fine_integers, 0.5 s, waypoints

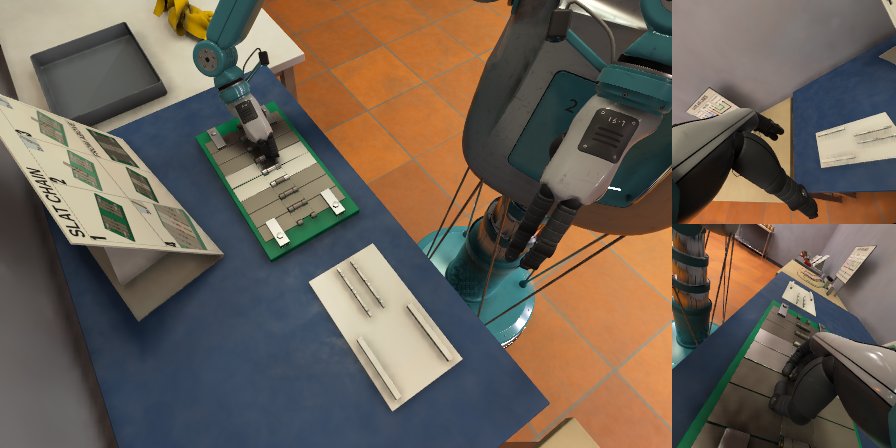R 216 -561 17, -17 13 -98, 63 78 0, 3, tips 17 33 106, 18 61 108, 6 43 74. L 341 -58 321, 0 0 -100, -100 0 0, 96, tips 15 12 123, 21 -106 124, 4 -106 125. Base. Camera 644 -133 702, -42 -26 -87, -50 87 -2
21567,-56067,1651,-9800,-27709,-993,348,1743,3349,10588,1805,6056,10797,617,4338,7376,34146,-5798,32149,-22219,22208,18,9600,1520,1201,12309,2119,-10568,12423,408,-10622,12529,0,0,0

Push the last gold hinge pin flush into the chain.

20926,-56452,5778,-10924,-27328,-1082,2699,1533,1755,10805,1554,7709,10803,609,4351,7400,34137,-5782,32154,-22214,22207,15,9600,1520,1201,12309,2119,-10568,12423,408,-10622,12529,-5,7,-2
